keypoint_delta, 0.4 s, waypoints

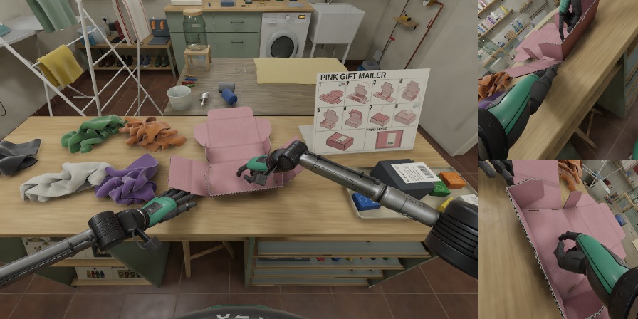R 56 562 409, 2 100 -4, -71 4 71, 0, tips 33 78 95, 29 115 118, 5 40 64, -10 38 59, -22 37 54. L -192 587 284, 15 98 10, -44 16 -88, 28, tips 56 -104 75, 26 -141 100, 7 -152 104, -18 -145 97, -40 -123 85. Base. Head 0 46. Camera 572, 0 73 68, 100 0 0

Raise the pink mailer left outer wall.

R496514501511497491511500490t500500500i500488505m500500500r500500500l500500500 L494469538468499487497507479t500500499i500498497m497497497r501500500l500500500 B500500500 E501500
